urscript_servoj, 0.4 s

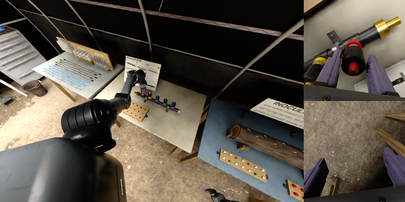R joints 7 -2 -10 92 -2 -99 12, 469 -163 925, 0 0 -100, 0 100 0, 94. L joints 12 38 63 48 -60 -85 -3, 284 749 935, 0 0 -100, -10 99 0, 43. Torso joints 596. Base. Head 73 55. Camera 181 69 1719, 16 55 -82, 96 -29 0
servoj([0.1274, -0.0279, -0.1812, 1.6012, -0.0297, -1.7316, 0.2126]) # right
rq_move(0) # right
servoj([0.2170, 0.6546, 1.0934, 0.8400, -1.0416, -1.4767, -0.0557]) # left
rq_move(138) # left
set_torso([0.596])
set_base([0.000, 0.000, 0.0000])
set_head([1.2816, 0.9577])

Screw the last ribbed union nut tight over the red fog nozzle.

servoj([0.2300, 0.5354, 1.1415, 0.9986, -0.6654, -1.5765, 0.4420]) # left
set_base([0.000, 0.000, 0.0001])
